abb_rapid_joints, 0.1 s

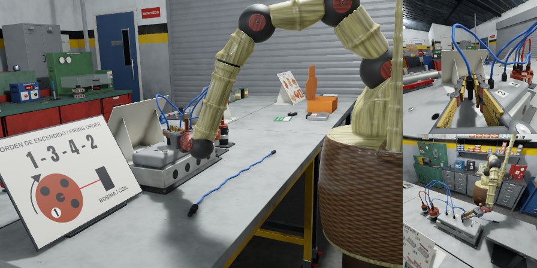R joints -24 36 52 71 -123 79 -17, 768 78 181, 85 -52 0, -52 -85 0, 18. Torso joints 339. Base. Camera -94 1177 480, 53 -82 -22, -84 -54 -4
MoveAbsJ [-23.8,36.0,52.5,70.7,-123.1,78.5,-17.1], vmax, fine, tool0;
g_MoveTo 17.6;
Set_torso [339.1];
Set_base [0.0,0.0,0.0];

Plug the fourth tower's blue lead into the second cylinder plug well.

MoveAbsJ [-23.7,36.8,52.4,70.1,-123.2,78.5,-16.9], vmax, fine, tool0;
g_MoveTo 0.0;
Set_base [0.0,-0.1,0.0];
